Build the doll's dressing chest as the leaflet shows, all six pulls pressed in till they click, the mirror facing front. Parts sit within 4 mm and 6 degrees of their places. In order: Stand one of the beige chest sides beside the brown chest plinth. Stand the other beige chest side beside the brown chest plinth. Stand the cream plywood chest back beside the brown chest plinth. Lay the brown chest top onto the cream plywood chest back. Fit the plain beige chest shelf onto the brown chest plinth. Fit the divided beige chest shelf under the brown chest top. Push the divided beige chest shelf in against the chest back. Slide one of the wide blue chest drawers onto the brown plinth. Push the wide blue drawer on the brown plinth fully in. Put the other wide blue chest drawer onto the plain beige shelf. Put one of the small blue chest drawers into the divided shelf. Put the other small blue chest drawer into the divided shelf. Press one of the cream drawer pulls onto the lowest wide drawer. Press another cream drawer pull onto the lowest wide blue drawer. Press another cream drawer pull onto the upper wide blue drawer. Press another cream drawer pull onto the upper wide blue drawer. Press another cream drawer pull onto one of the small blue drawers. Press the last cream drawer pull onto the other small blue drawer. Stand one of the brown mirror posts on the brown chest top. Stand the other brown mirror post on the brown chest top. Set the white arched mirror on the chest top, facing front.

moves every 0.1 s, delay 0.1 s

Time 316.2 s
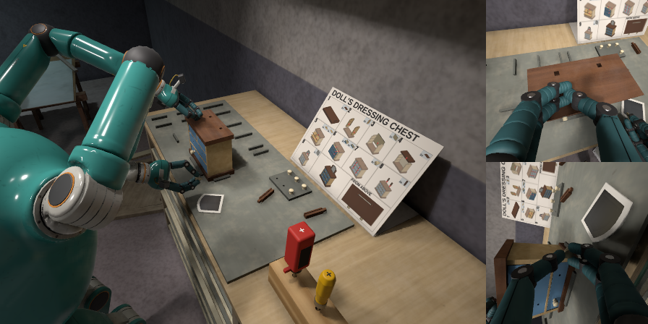C537 R463653436586537536485585450003t500489645i512510646m488508646e439565428 L464624482571570514519500402000t500504644i512499645m488500645e353565493

R491509520472488477500
R492509521471489477500
R492509522471490477500
R492508522471492476500
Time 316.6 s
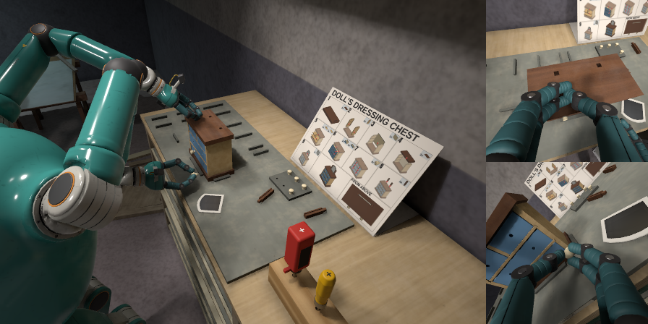C537 R460656444590522538520556420003t500489645i512510646m488508646e426573432 L464624482571570514519500402000t500504644i512499645m488500645e353564493

R492508522471493476500
R496508521474494479500
R502506519479495482500e490517503
R508504515486497489500e509512504
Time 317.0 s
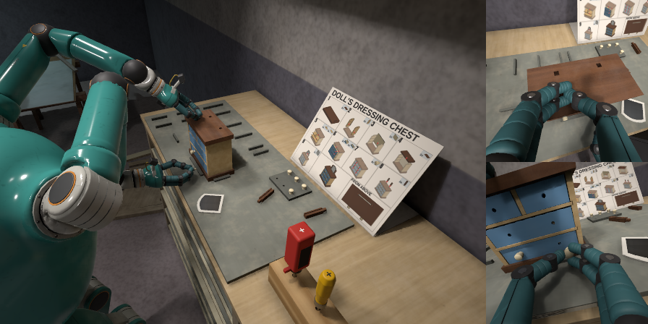C537 R457659454591508540540511409003t500489645i512510646m488508646e417582434 L464624482571569514519500402000t500504644i512499645m488500645e353565493

R512502511494499495500e518507504
R511500506
hold
R500500500
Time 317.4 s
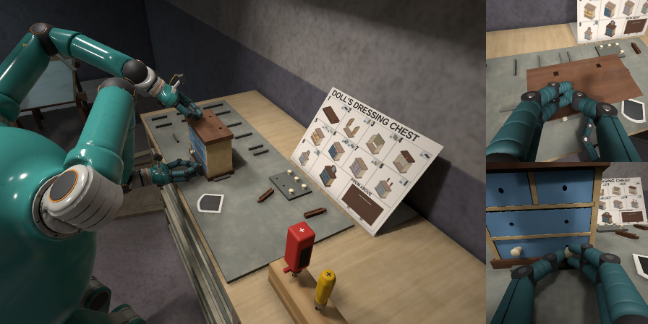C537 R461660458591505541541499409003t500489645i512510646m488508646e422584435 L464624482571569514519501402000t500504643i512499645m488500645e353564493

hold
hold
hold
hold
R500500501500501500500
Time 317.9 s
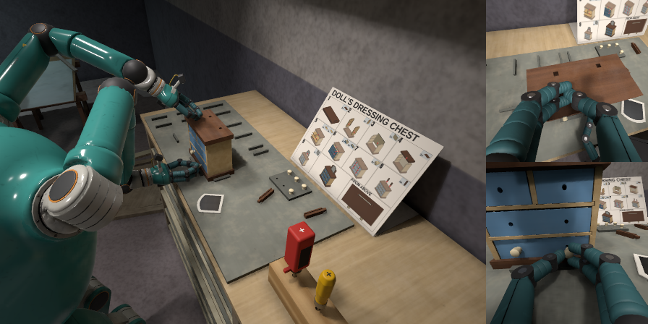C537 R461660458591505541541500409003t500489645i512510646m488508646e422584435 L464624482571569514519500402000t500504643i512499645m488500645e353564493

R501501502501505497500
R501501503502507495500
R501501502502505497500
R501500501
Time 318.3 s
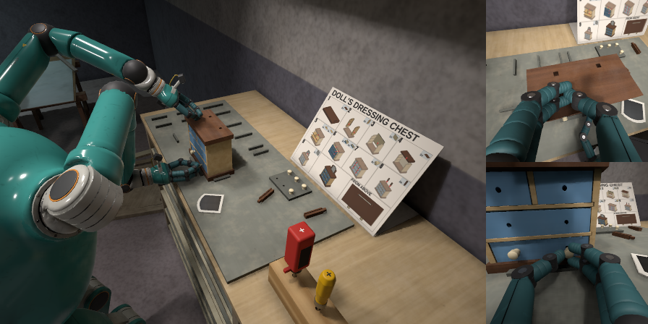C537 R462660458594500534534500406003t500489645i512510646m488508646e422587436 L464624482571569514519500402000t500504643i512499645m488500645e353564493

R502500501
R503500502
R503500502
R503500501
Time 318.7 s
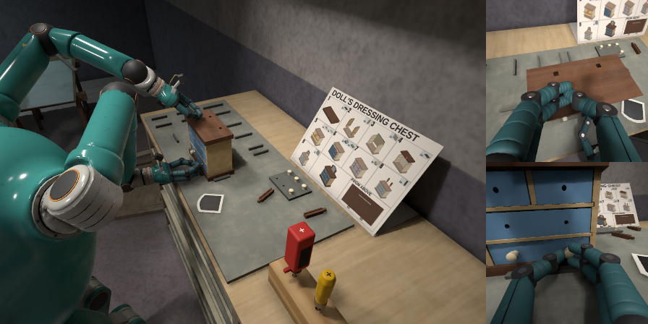C537 R463660459594500534534500406003t500489645i512510646m488508646e422587436 L464624482571569514519500402000t500504643i512499645m488500645e353564493

R503500501
R504500502
R504500503
R504500502
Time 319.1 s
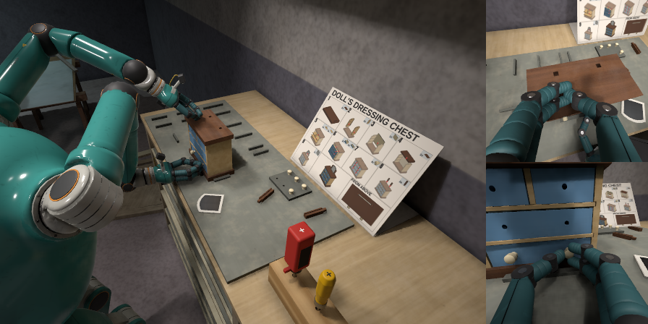C537 R464660460594500534534500406003t500489645i512510646m488508646e423587436 L464624482571569514519500402000t500504643i512499645m488500645e353564493

R504500502
R499500500
hold
R500500500
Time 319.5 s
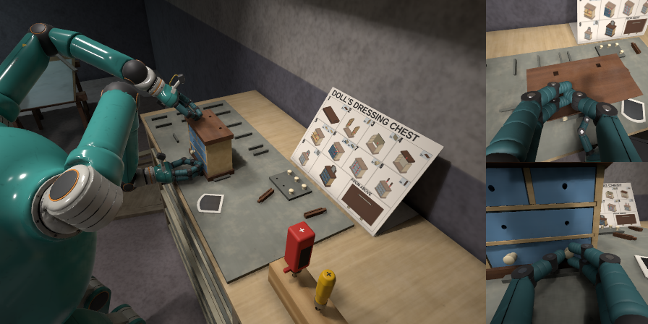C537 R464660460594500534534500406003t500489645i512510646m488508646e423587436 L464624482571569514519500402000t500504643i512499645m488500645e353564493

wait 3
Rt500504498i500496498m500498499
Rt500501500i500499500m500499500
Rt500498500i500501500m500501500
Rt500497500i500503500m500503500
Rt500496500i500504500m500504500
Rt500492500i500508500m500511500
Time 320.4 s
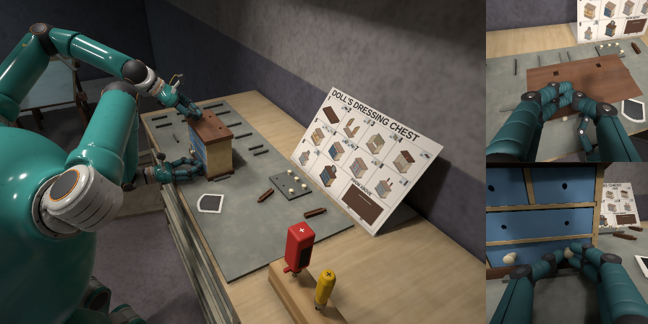C537 R464660460594500534534500406009t500486645i512513647m488511646e423587436 L464624482571569514519500402000t500504643i512499645m488500645e353564493

Rt500492500i500509500m500513500
Ri500506500m500509500
Rm500504500
hold
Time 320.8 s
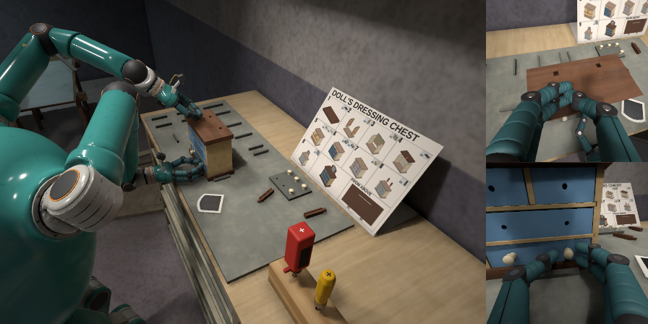C537 R464660460594500534534500406026t500478645i512521647m488521647e423587436 L464624482571569514519500402000t500504643i512499645m488500645e353564493

R496500498
R490500495
R487498488501501503500t500501500i500498500m500498500
R489495478503502508500t500505499i500495499m500496499
R498490467506503516500t500501500i500498500m500499500
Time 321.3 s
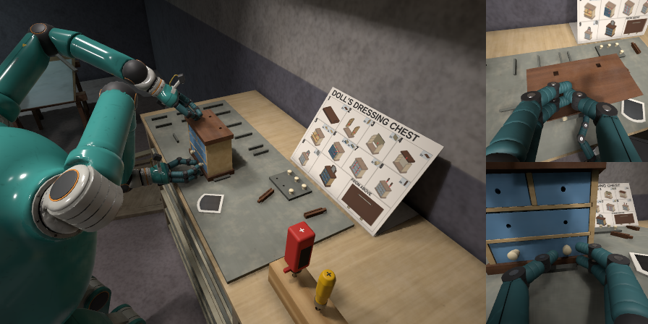C537 R460659456594503534534502406025t500478645i512520647m488521646e422584435 L464624482571569514519500402000t500504643i512499645m488500645e353564493

R509484457509504524500i500501500
R519481454511507530500t500498501
R526482456512509532500
R529486464511510530500e562446458
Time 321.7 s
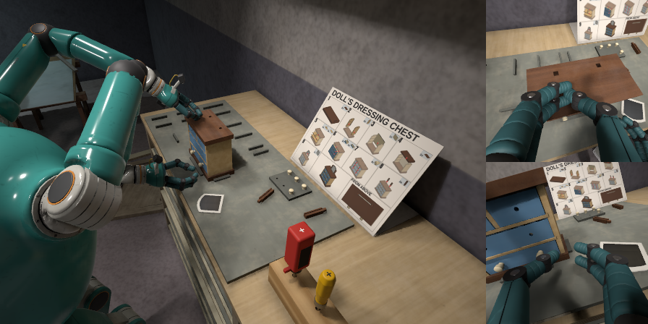C537 R464653438590532530522526406023t500479645i512519647m488520646e442562426 L464624482571569514519500402000t500504643i512499645m488500645e353564493

R528491478508509524500e544454457
R527495489505508519500e517459461
R527496494504508517500e511465462
R527496496504509516500e542479454
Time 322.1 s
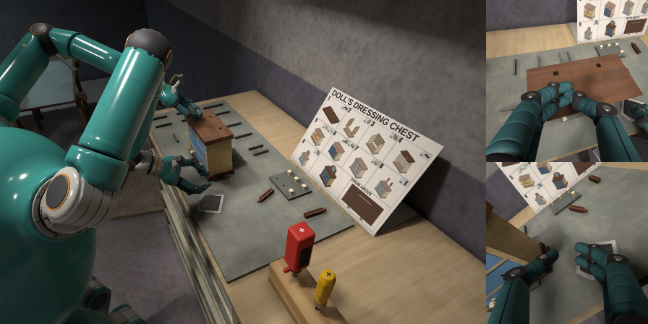C537 R476651429578558525499541409024t500479646i512520647m488520646e455544409 L464624482571569514519500402000t500504643i512499645m488500645e353564493

R529498498503509516500e570498445
R533499499503509516500e572509439
R533499501503509515500e559514440
R536499502503510516500e548519440
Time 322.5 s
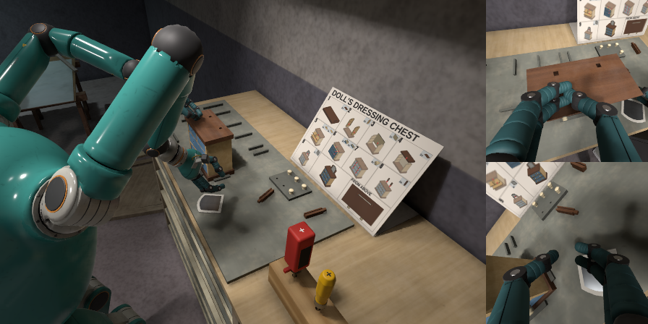C537 R488650428564574519476542413024t500479646i512520647m488520646e482546384 L464624482571570514519500402000t500504643i512499645m488500644e353564493

R548499504503515521500e547529433
R559499504503519525500e543540437
R563500503501521527500e533543456
R562500503499521526500e523539480
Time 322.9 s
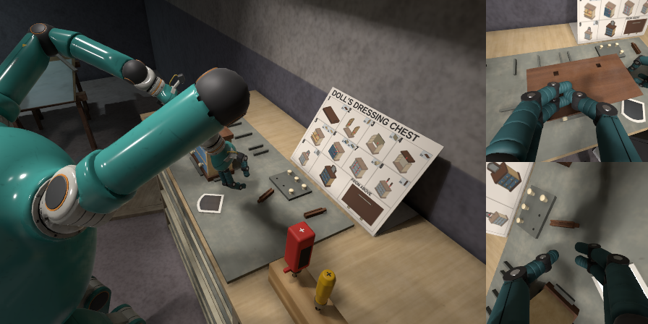C537 R509650430540591509444532424024t500479646i512520647m488520646e499561360 L464624482571569514519501402000t500504643i512499645m488500644e353564493

R556500504498520523500e516534499
R550500504498518519500e512530512
R545500503497516517500e508526522
R539504502497514516500
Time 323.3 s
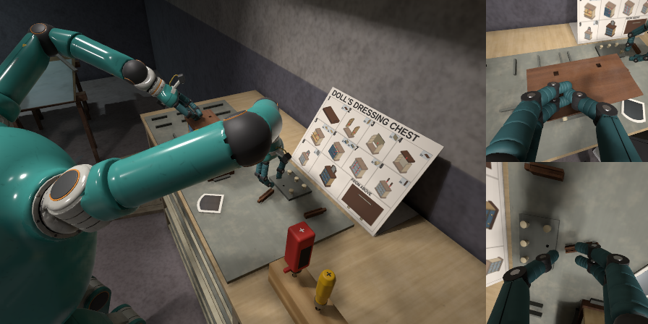C537 R531650431508600500418506443024t500479646i512520647m488520646e505574364 L464624482571569514519500402000t500504643i512499645m488500644e353564493

R533509502498512513500
R521513502499508507500
R508515501
R502511500
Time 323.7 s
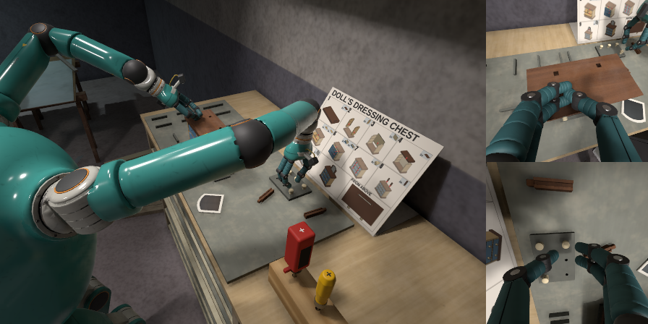C537 R542654432491600497411490456024t500479646i512520647m488520646e506582373 L464624482571570514519500402000t500504643i512499645m488500644e353564493

hold
hold
hold
hold
hold
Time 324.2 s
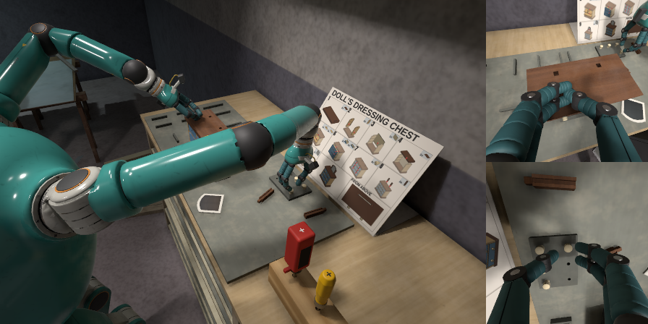C537 R542656432492600497411491456024t500479646i512520647m488520646e506583373 L464624482571569514519500402000t500504643i512499645m488500644e353564493

hold
R500506500
R499511500
R499513500
R500512500501500500500
R500508500
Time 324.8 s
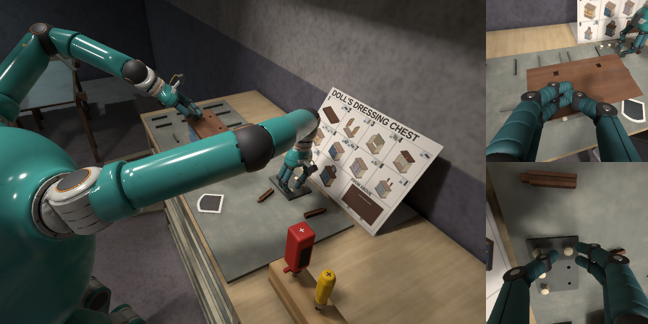C537 R542660432492600497411491456024t500479646i512520647m488520646e506585373 L464624482571570514519500402000t500504643i512499645m488500644e353564493

hold
hold
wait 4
Rt500505500i500495500m500495500
hold
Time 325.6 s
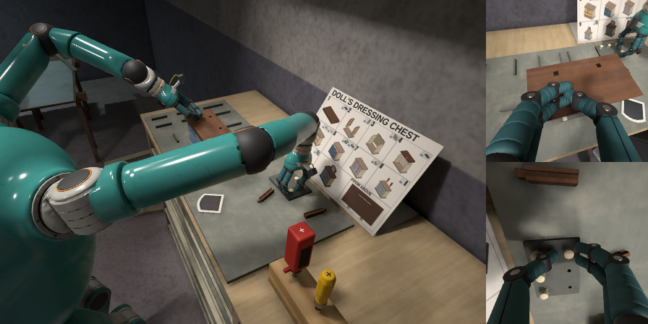C537 R542662432492600498411492456023t500480646i512519647m488519646e507585373 L464624482571569514519500402000t500504643i512499645m488500644e353564493

Rt500505500i500495500
Rt500505500i500495500m500495500
Rt500505500i500495500m500495500
Rt500505500i500495500m500495500
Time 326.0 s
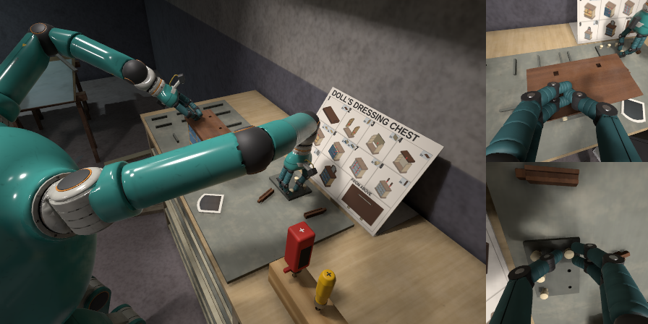C537 R542662432492600498411492456010t500486646i512513647m488513647e507585373 L464624482571569514519500402000t500504643i512499645m488500644e353564493

Rt500505500i500495500m500495500
Rt500501500i500499500m500499500
Rt500504498i500497499m500498499
Rt500507496i500495497m500495497
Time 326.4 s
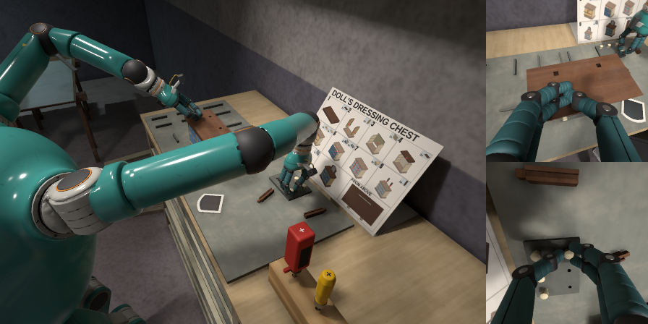C537 R542661432492600498411492456007t500488646i512511647m488511647e507585373 L464624482571569514519500402000t500504643i512499645m488500644e353564493

Rt500509496i500493497m500493497
hold
Ri500493497
Rm500496499
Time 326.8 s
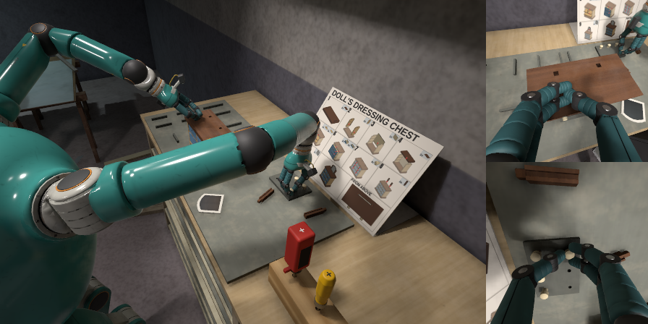C537 R542662432492600498411492456003t500490645i512511647m488509646e507585373 L464624482571569514519500402000t500504643i512499645m488500644e353564493

hold
hold
hold
hold
R500497500
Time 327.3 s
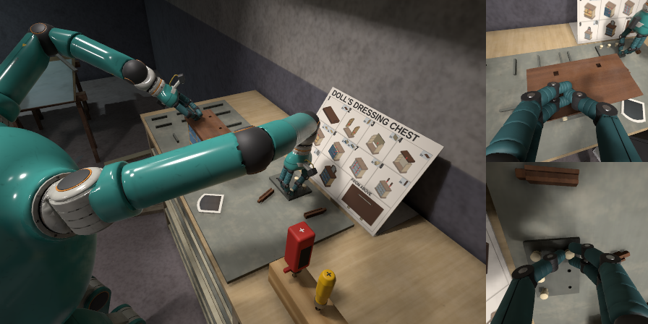C537 R542662432492600498411492456003t500490645i512511646m488509646e507585373 L464624482571569514519500402000t500504643i512499645m488500644e353564493

R500492500
R497484500500500499500e498488498
R491478500500499497500
R478481500501496493500
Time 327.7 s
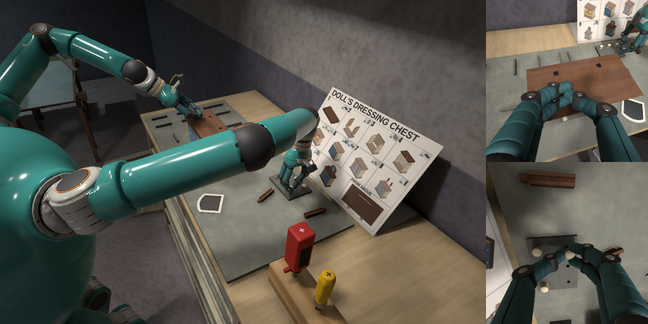C537 R540655432494600498411493455003t500490645i512510646m488509646e506580371 L464624482571570514519500402000t500504643i512499645m488500644e353564493

R466488499502493489500 L500500500
R456492499503492486500
R450492500504491485500
R444491499504490483500e495484482 L500501500
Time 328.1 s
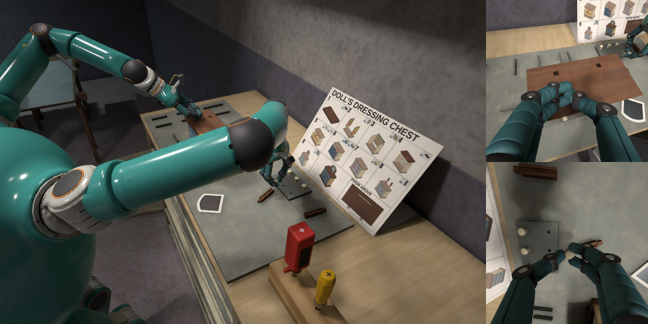C537 R523651432514599503417513446003t500490645i512510646m488509646e505573359 L464624482571570514519500402000t500504643i512499645m488500645e353564493

R437491499504488481500e493482493
R431490499503488479500
R429490498502488478500
R430490499502488478500
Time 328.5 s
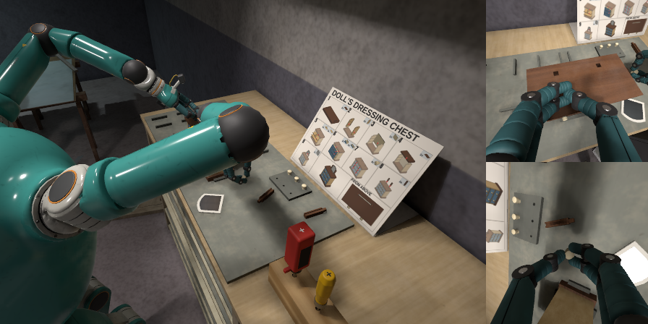C537 R496646431543589512436540434003t500490645i512510646m488509646e501565362 L464624482571569514519500402000t500504643i512499645m488500644e353564493

R433491499501489478500
R437492499500491479500
R441493502499492479500
R445494506498493479500
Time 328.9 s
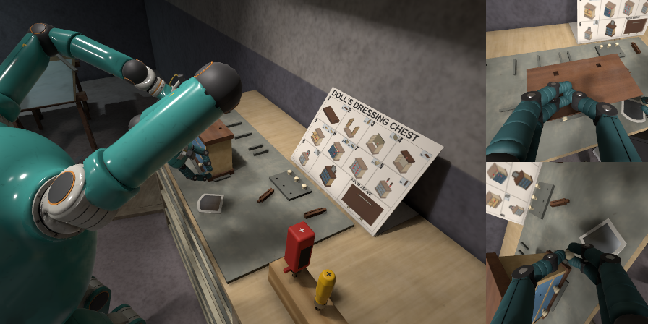C537 R470642431568571521463557427003t500490645i512510646m488510646e485557394 L464624482571570514519500402000t500504643i512499645m488500644e353564493

R450497513498493478500
R456501526497492476500m500494498
R462505537496493474500e418520553
R472510548496494473500e412518538
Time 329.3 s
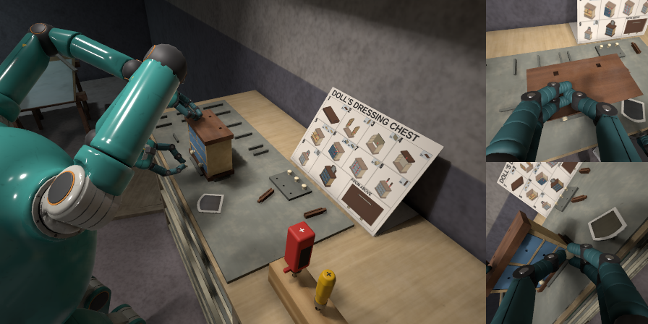C537 R451641441586544526493562422000t500491644i512508645m488509646e452561423 L464624482571570514519500402000t500504643i512499645m488500644e353564493

R483513559496494473500e420524527
R491514562496495475500e442535520
R496515559496496478500
R502512547497496483500
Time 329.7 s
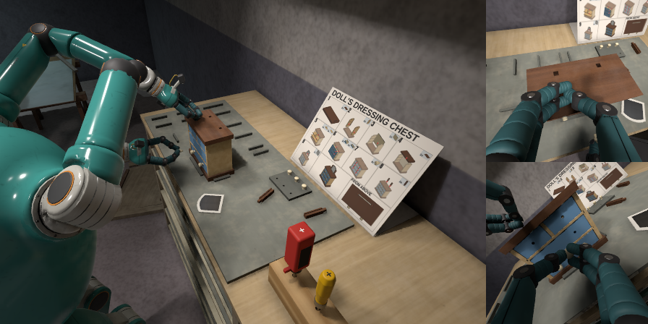C537 R446646466595512530519554418000t500492644i512507645m488508646e425575433 L464624482571569514519500402000t500504643i512499645m488500644e353564493

R506508535498497488500
R511504522499498494500t500506498i500496499
R515502513499498498500
R512501506
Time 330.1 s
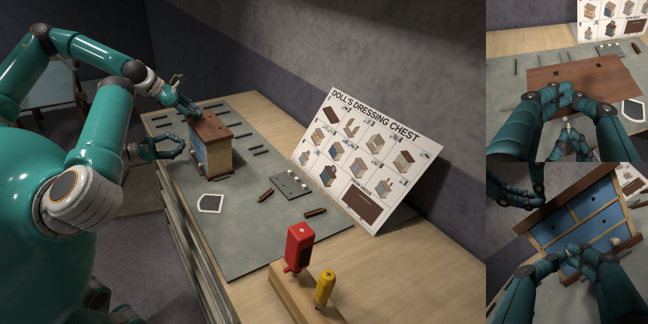C537 R450648477595501532527550418000t500493644i512508646m488506645e423583435 L464624482571569514519500402000t500504643i512499645m488500644e353564493

Ri500494498
Rm500496498
R500500500
hold
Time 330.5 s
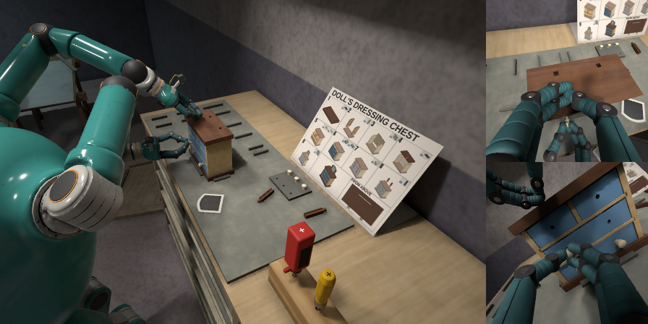C537 R451648477594501533528550418000t500492645i512509647m488506645e423583435 L464624482571569514519500402000t500504643i512499645m488500644e353564493

hold
hold
R500500501501500499500
R500501501502498496500
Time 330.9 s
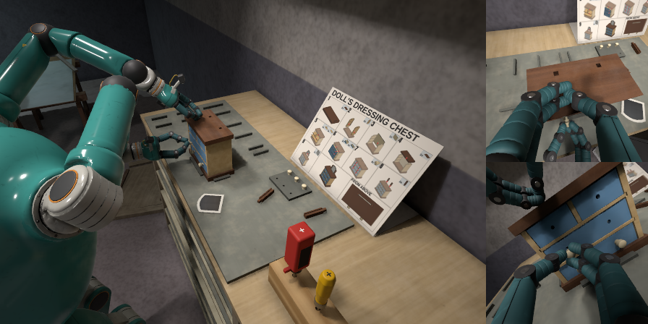C537 R451648478594501533528550418000t500492645i512511647m488506645e423583435 L464624482571569514519500402000t500504643i512499645m488500644e353564493

R499502500503496493500
R499502500504496492500
R500501500504497494500
hold
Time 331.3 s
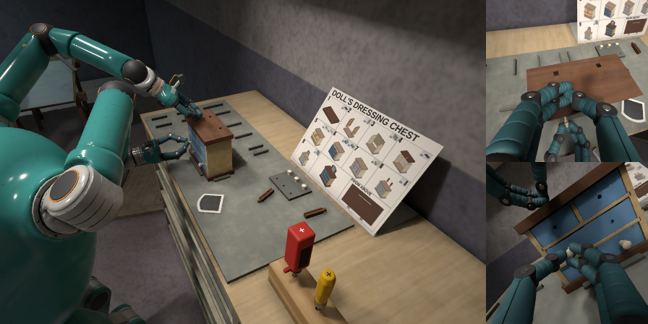C537 R451649478592490537537551422000t500492645i512511647m488506645e420587435 L464624482571569514519500402000t500504643i512499645m488500644e353564493

R501500501
R502500501
R503501501
R503501501
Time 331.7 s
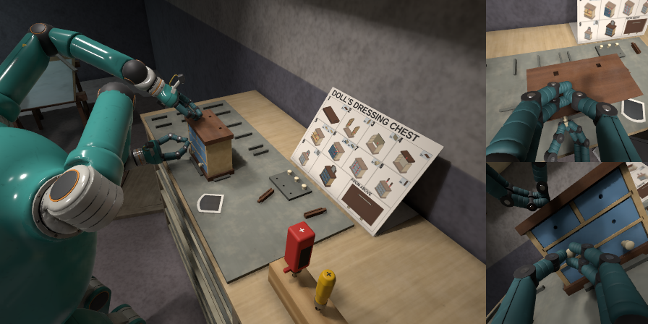C537 R452649478592489537537551423000t500492645i512511647m488505645e421587436 L464624482571569514519500402000t500504643i512499645m488500644e353564493

R503500502
R504499502
R504500502
R504500502
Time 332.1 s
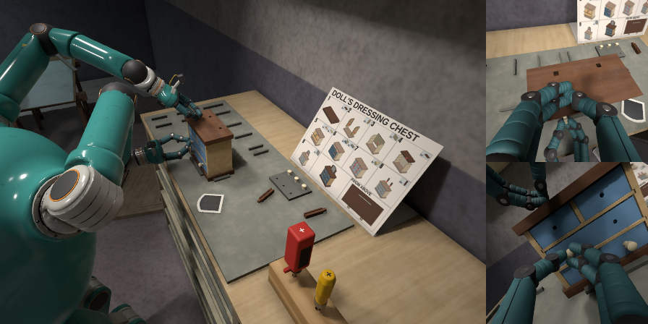C537 R453649479592489537537551423000t500492645i512511647m488505645e422587436 L464624482571569514519500402000t500504643i512499645m488500644e353564493

R503500502
R503500502
R503500502
R503500502
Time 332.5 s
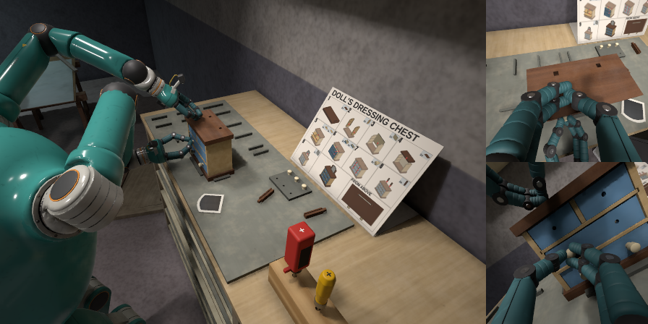C537 R454649479592489537537551423000t500492645i512511647m488505645e422587436 L464624482571569514519501402000t500504643i512499645m488500645e353564493

R500501500
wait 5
Rt500506497i500493497m500499500
Rt500499499i500499498m500505501
Rt500490500i500507499m500513502
Rt500487501i500510500m500516502
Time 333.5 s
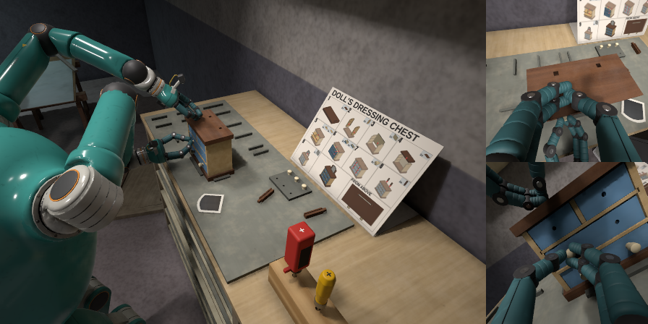C537 R454649479592489537537551423001t500490645i512512647m488506644e422587436 L464624482571569514519500402000t500503643i512499645m488500644e353564493

Rt500488501i500509500m500517502
Rm500510501
Rt500498500i500502500m500508501
Rm500506501
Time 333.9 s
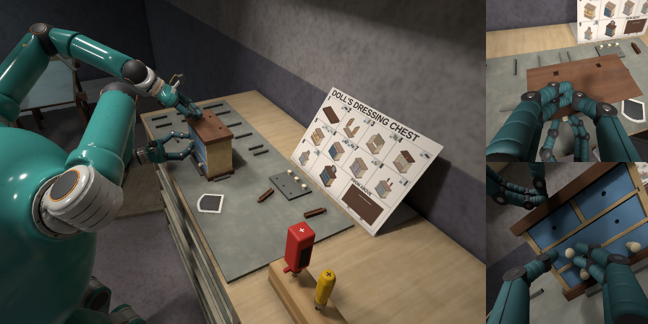C537 R454649479592489537537551423026t500478646i512521647m488520646e422587436 L464624482571569514519500402000t500503643i512499645m488500644e353564493

R497500499m500503501
R490499496
R486498488t500502500i500499500
R487495478t500505499i500496499m500496499
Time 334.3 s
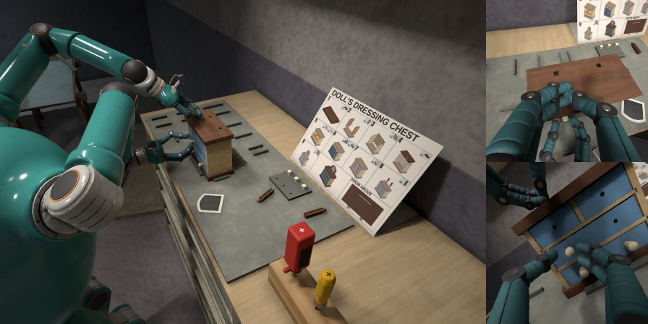C537 R451649478592489538537551423028t500478646i512521647m488524647e420587435 L464624482571569514519500402000t500503643i512499645m488500644e353564493

R492493468502500501500t500501500i500499500m500498500e492486496 Le500500500
R501489460506501505500m500496500e492478494
R506490461513501511500e497473493
R507493473521502518500e499472492
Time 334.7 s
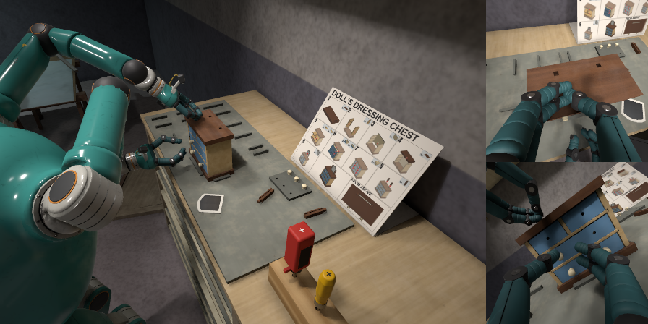C537 R449645463592491537535558426024t500480645i512520646m488521647e418578433 L464624482571569514519500402000t500503643i512499645m488500644e353564493

R505496485527503523500e508475493
R504498491530503525500e518478494
R505499492530504526500
R505499492530505525500
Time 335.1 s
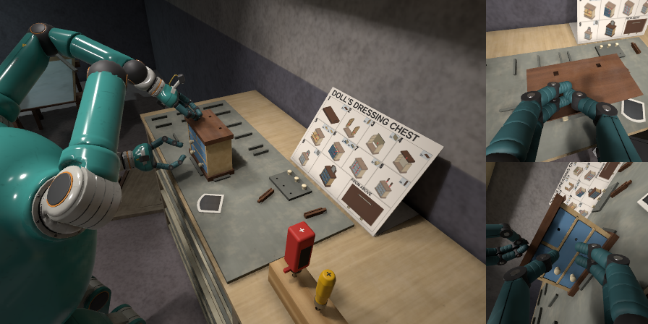C537 R451644457593508535508589456024t500479645i512520647m488520647e424568430 L464624482571569514519500402000t500503643i512499645m488500644e353564493

R505499493530507525500
R505499493529509525500
R505499492529511524500e537490492
R505499492528512524500
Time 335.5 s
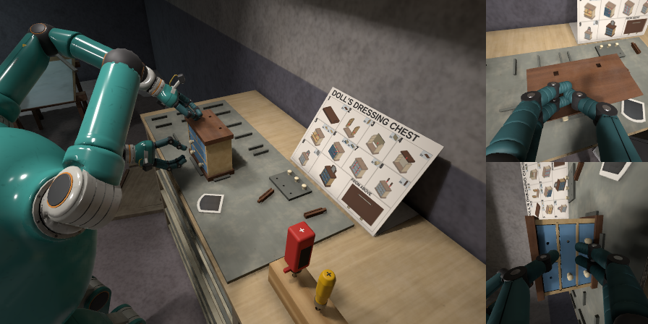C537 R453644453590528532471596499024t500479645i512520647m488520647e438562427 L464624482571569514519500402000t500503643i512499645m488500644e353564493

R505499493528513523500
R504499493527515523500
R504500492526517523500
R505500492526519523500e532493484
